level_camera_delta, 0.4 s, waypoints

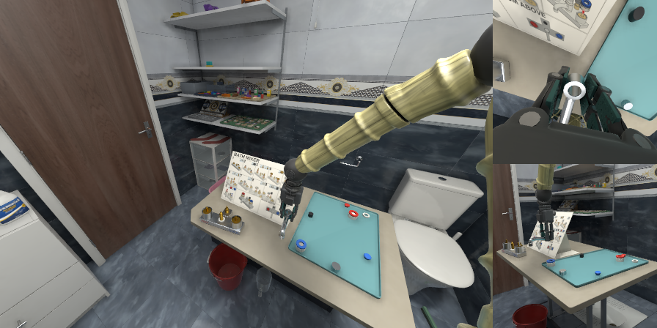R 185 561 516, 1 100 1, 91 0 -42, 31. Base. Camera 702, 0 51 86, 100 0 0

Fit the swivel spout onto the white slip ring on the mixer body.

R351497528500491501491 B500500500
